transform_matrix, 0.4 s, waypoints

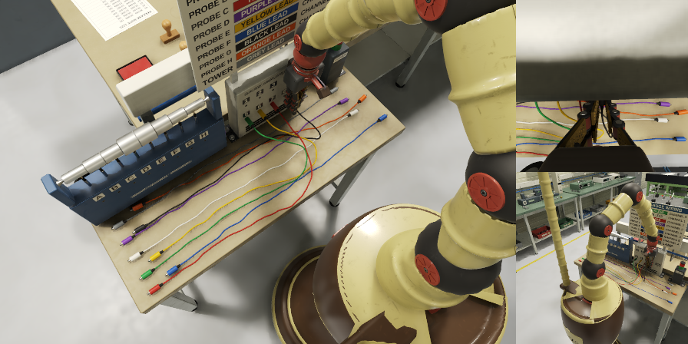R 561 -104 109, 7 0 -100, 2 -100 0, 12. Camera 146 345 986, 32 -25 -92, -58 -81 2
matrix: 0.998 0.015 0.066 0.561 0.015 -1.000 0.002 -0.104 0.066 -0.001 -0.998 0.109; gripper: 0.012

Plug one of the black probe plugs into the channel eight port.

matrix: 0.998 0.015 0.065 0.568 0.015 -1.000 0.002 -0.105 0.065 -0.001 -0.998 0.110; gripper: 0.000
